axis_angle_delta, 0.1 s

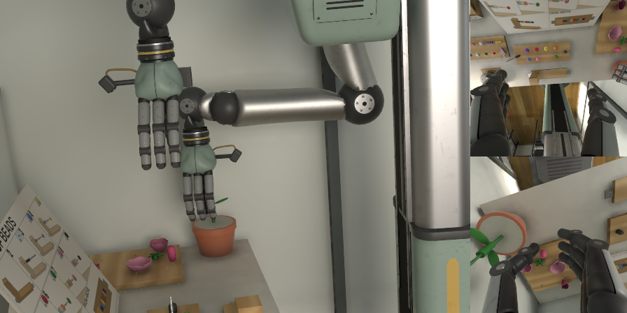R 332 -214 138, -2 8 -100, 5 100 8, 30, tips 0 -24 145, 23 23 147, 0 23 147, -23 23 147. L 350 110 353, 0 0 -100, 0 -100 0, 126, tips 0 76 145, 23 -74 147, 0 -74 147, -23 -74 147. Base. Camera 183 1199 589, 5 -97 -23, -100 -3 -8

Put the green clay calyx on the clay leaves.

right position: 1.7 -0.6 -0.4; rotation: -0.06 0.00 -1.00 9.1; gripper: 3.2; thumb: 0.0 -0.1 0.0; index: 0.0 0.1 0.0; middle: 0.0 0.1 0.0; ring: 0.0 0.1 0.0
left position: 0.0 0.0 0.0; rotation: 0.00 -1.00 0.02 0.1
base: 0.0 0.0 0.0
